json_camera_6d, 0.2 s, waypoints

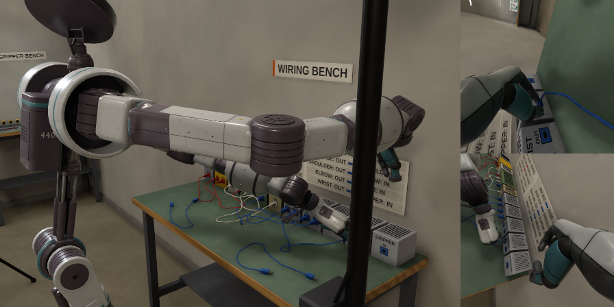R 495 78 1302, 22 94 25, 4 -27 96, 14, tips 24 34 133, 26 83 136, 9 55 93. L 408 288 1485, 59 56 58, -60 -17 78, 1, tips 23 -43 153, 24 -74 155, 9 -56 79. Base. Camera 739, -2 -96 -27
{"right": {"position": [0.495, 0.078, 1.302], "rotation": [-0.975, 0.199, 0.095, 0.039, -0.268, 0.963], "gripper": 0.014, "thumb": [0.024, 0.034, 0.133], "index": [0.026, 0.083, 0.136], "middle": [0.009, 0.055, 0.093]}, "left": {"position": [0.408, 0.288, 1.485], "rotation": [-0.532, 0.814, -0.234, -0.604, -0.171, 0.778], "gripper": 0.001, "thumb": [0.023, -0.043, 0.153], "index": [0.024, -0.074, 0.155], "middle": [0.009, -0.056, 0.079]}, "base": [0.000, 0.000, 0.000]}

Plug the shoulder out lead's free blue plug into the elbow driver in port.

{"right": {"position": [0.496, 0.079, 1.303], "rotation": [-0.976, 0.198, 0.095, 0.039, -0.268, 0.963], "gripper": 0.014, "thumb": [0.024, 0.033, 0.133], "index": [0.025, 0.082, 0.135], "middle": [0.009, 0.055, 0.093]}, "left": {"position": [0.407, 0.289, 1.488], "rotation": [-0.531, 0.815, -0.234, -0.606, -0.172, 0.777], "gripper": 0.001, "thumb": [0.023, -0.058, 0.149], "index": [0.026, -0.059, 0.150], "middle": [0.009, -0.056, 0.079]}, "base": [0.000, 0.000, 0.000]}
